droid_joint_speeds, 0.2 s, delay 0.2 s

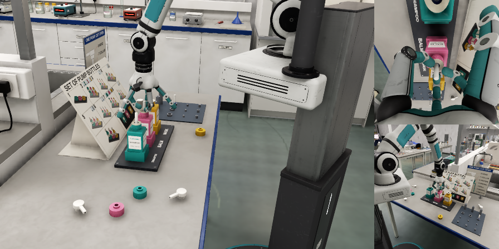R joints -22 42 113 1 25 43, 501 179 143, 0 1 -100, 93 -38 -1, 22, tips 0 -19 132, 105 -34 135, 12 15 133, -11 16 132, -106 -34 135. Torso joints 868. Base. Camera -357 1007 633, 56 -71 -42, -77 -63 4

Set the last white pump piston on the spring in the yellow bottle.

[-0.01, -0.04, 0.01, 0.00, 0.02, 0.01, 0.86, 0.000, 0.000, 0.000, 0.000, 0.000, 0.000, 0.000, 0.000, 0.000, 0.000, 0.000, 0.000, 0.000, 0.000, 0.000, 0.000, 0.000, 0.000, 0.00]
